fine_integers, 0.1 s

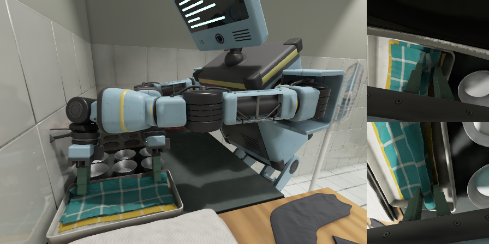R 495 97 39, 9 38 -92, -19 -90 -39, 22. L 689 56 38, 16 23 -96, -21 -94 -26, 22. Base. Camera 646 528 357, -46 -83 -30, -88 48 3
49526,9726,3895,-27273,2918,-761,2173,68883,5559,3791,-28692,3386,-1889,2214,0,0,0

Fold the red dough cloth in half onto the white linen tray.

49366,8980,4321,-27276,2913,-747,2173,68744,4865,4313,-28690,3379,-1897,2214,-4,0,0
